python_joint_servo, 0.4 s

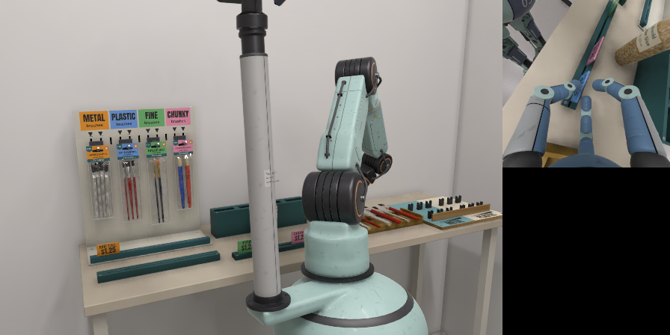R joints 55 35 108 34 74 -76, 286 -219 971, 8 70 -71, 100 -6 6, 22, tips 0 -18 147, 17 10 147, -17 10 147. Torso joints 302. Base. Camera -741 577 1410, 87 -44 -20, -46 -89 -1
arm.servo_j([0.956, 0.619, 1.885, 0.588, 1.297, -1.325])
arm.gripper.move(0.022)
arm.move_thumb(0.000, -0.018, 0.147)
arm.move_index(0.017, 0.010, 0.147)
arm.move_middle(-0.017, 0.010, 0.147)
torso.move(0.302)
base.move(0.000, 0.000, 0.000)

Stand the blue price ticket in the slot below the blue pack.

arm.servo_j([0.940, 0.657, 1.908, 0.609, 1.240, -1.353])
arm.gripper.move(0.007)
arm.move_thumb(0.000, -0.008, 0.147)
arm.move_index(0.010, 0.006, 0.147)
arm.move_middle(-0.011, 0.006, 0.147)
